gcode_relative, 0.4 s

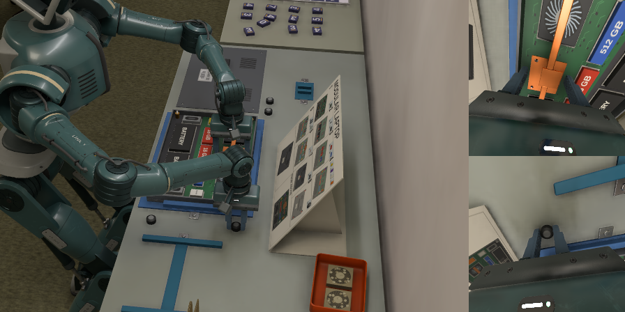R 537 -245 9, 1 -1 -100, -100 -1 -1, 24. L 494 4 31, 2 0 -100, -100 -2 -2, 73. Base. Camera 658 -1420 1220, -8 76 -64, 99 12 2

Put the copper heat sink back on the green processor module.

T1 G91 G1 X0.0 Y0.0 Z0.0 A0.0 B0.0 C0.0 S21.4
T2 G91 G1 X-4.5 Y0.3 Z27.8 A0.2 B0.2 C-27.3 S41.5
